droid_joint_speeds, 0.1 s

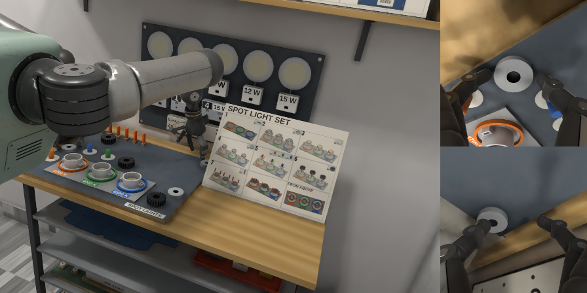R joints 96 21 -114 63 -70 3 79, 695 -223 64, 17 -12 -98, 57 82 0, 57, tips 0 -38 145, 23 103 129, 0 37 147, -23 103 129. L joints 105 35 -125 104 -61 5 -59, 516 211 35, 0 0 -100, 82 -57 0, 54, tips 0 37 145, 23 -98 133, 0 -35 146, -23 -101 131. Torso joints 703. Base. Camera -389 -651 626, 87 27 -41, 35 -93 13

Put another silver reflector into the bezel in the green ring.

[-0.06, 0.21, -0.04, -0.02, 0.11, -0.03, -0.21, 0.54, 0.000, 0.000, 0.000, 0.000, 0.000, 0.000, 0.000, 0.000, 0.000, 0.000, 0.000, 0.000, -0.01, 0.01, -0.01, -0.02, 0.01, 0.00, -0.03, 0.64, 0.000, -0.013, 0.000, 0.000, 0.000, 0.000, 0.000, 0.015, 0.000, 0.000, 0.000, 0.000, -0.001, 0.000, 0.000, 0.00]
